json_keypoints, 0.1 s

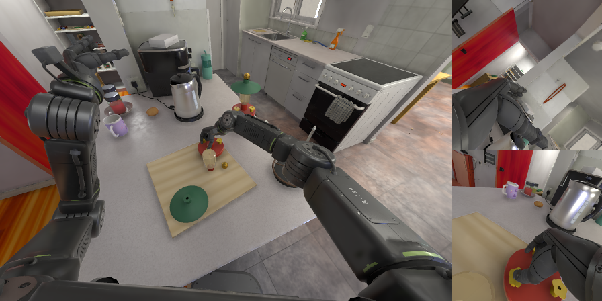R 615 123 996, -25 28 -93, 72 69 2, 24, tips 13 14 105, 13 65 105, 5 37 62, -9 34 55, -19 34 49. L 517 287 1395, 91 -37 17, -36 -93 -12, 81, tips 13 10 103, 18 -89 104, 3 -89 105, -11 -90 102, -24 -88 86. Base. Camera 137 -1 1486, 67 4 -74, 6 -100 0
{"right": {"points": [644.8, 88.6, 1107.2, 599.0, 107.3, 995.7, 630.6, 137.8, 996.5], "thumb": [13.2, 14.3, 105.1], "index": [12.8, 64.7, 105.3], "middle": [5.3, 36.9, 62.2], "ring": [-8.6, 33.7, 55.1], "little": [-18.6, 33.8, 49.0]}, "left": {"points": [407.2, 331.8, 1374.9, 498.6, 240.3, 1389.2, 534.5, 333.4, 1401.6], "thumb": [12.6, 10.3, 103.3], "index": [17.8, -89.0, 104.3], "middle": [3.3, -89.5, 105.3], "ring": [-10.6, -90.1, 102.1], "little": [-23.7, -87.9, 85.7]}, "base": [0.0, 0.0, 0.000]}

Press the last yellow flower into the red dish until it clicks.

{"right": {"points": [652.4, 76.2, 1121.6, 608.2, 99.3, 1010.1, 642.6, 129.1, 1012.0], "thumb": [0.8, 12.4, 103.9], "index": [12.0, 64.4, 105.3], "middle": [5.3, 36.9, 62.3], "ring": [-8.6, 33.7, 55.2], "little": [-18.5, 33.8, 49.1]}, "left": {"points": [409.7, 332.0, 1374.3, 501.1, 240.5, 1388.5, 537.1, 333.6, 1400.9]}}
